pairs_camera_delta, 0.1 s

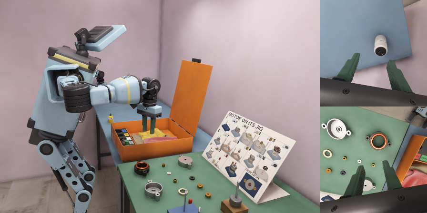R -54 109 1041, -5 96 27, -76 -21 61, 36. L -570 -127 2235, 2 87 50, -96 -11 24, 56. Base. Camera 642, 5 -96 -28

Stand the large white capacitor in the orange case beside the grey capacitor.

R: position x=+0 y=+0 z=+0 | L: position x=-12 y=+1 z=+10 rotation rx=+0.1 ry=-1.6 rz=-0.5
